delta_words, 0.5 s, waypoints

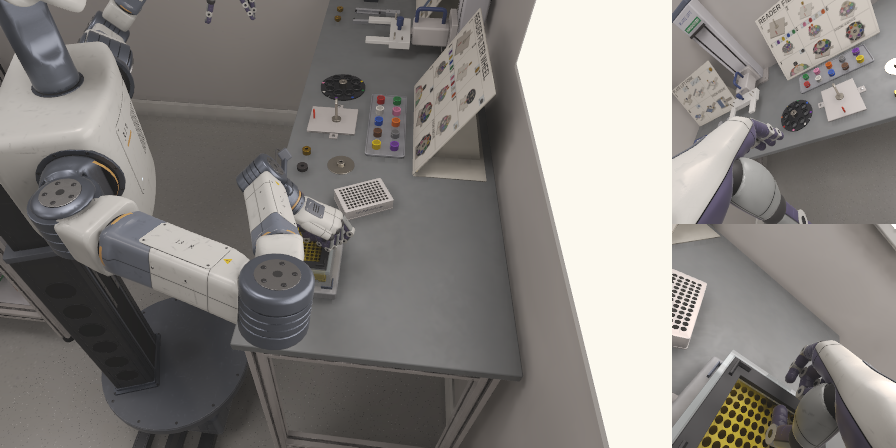R -19 793 640, 7 100 -2, 99 -7 -13, 16, tips 17 25 106, 17 69 107, 6 43 69, -10 41 60, -22 40 55. L -284 597 1260, 0 100 0, -98 0 -22, 96, tips 15 12 123, 21 -106 124, 4 -106 125, -13 -107 122, -28 -104 102. Base. Camera 869, 0 75 66, 100 0 0

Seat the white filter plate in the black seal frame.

R up 49t500500500i500500500m500500505r500499505l501499504 B500500500
